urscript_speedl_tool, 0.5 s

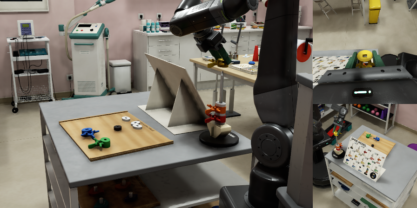R 238 217 1276, 58 76 28, 43 0 -90, 46. Base. Camera 528, 0 29 96, 100 0 0

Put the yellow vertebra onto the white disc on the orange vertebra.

speedl(in_tool([-0.008, -0.001, 0.010, 0.00, 0.00, 0.00]), a=5)
rq_move(172)
set_base([0.000, 0.000, 0.000])
